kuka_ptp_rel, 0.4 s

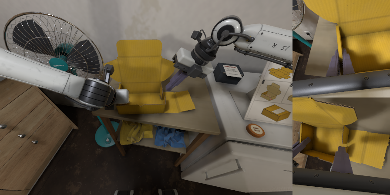R joints 96 46 -88 102 -79 70 -123, 503 -105 964, 16 41 -90, 2 -91 -41, 0. L joints 116 28 -128 125 -127 64 -69, 498 125 891, 61 1 -79, 2 -100 0, 9. Torso joints 318. Base. Head -1 48. Camera 149 -1 1286, 67 -1 -74, -1 -100 0

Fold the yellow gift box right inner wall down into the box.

R: PTP_REL {A1 -2.60, A2 15.77, A3 -1.04, A4 1.86, A5 2.95, A6 -3.32, A7 -13.43}
R: GRIP(0.4)
L: PTP_REL {A1 0.85, A2 1.49, A3 -0.43, A4 0.41, A5 -0.06, A6 -1.63, A7 -2.40}
L: GRIP(0.0)
SET_torso({t1 -3.2})
